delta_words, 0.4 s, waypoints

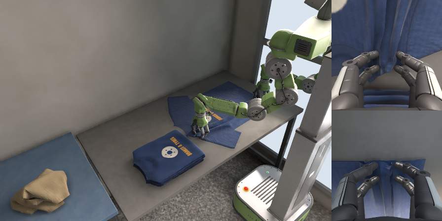R 637 1089 1519, -1 100 0, 58 1 -82, 33, tips 18 -26 147, 18 23 146, -18 26 147, -18 -26 147. L 151 1090 1174, 0 100 0, 58 0 -81, 36, tips 18 26 147, 18 -25 146, -18 -25 146, -18 26 147. Base. Camera 1106, -4 60 80, 100 6 0

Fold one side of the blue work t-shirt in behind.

R left 2 down 2 away 4 tipaway 0 close 5t500504498i500496499m500494498r500506498 L left 2 down 2 away 4 tipaway 0 close 8t500496498i500506498m500506498r500493498 B500500500
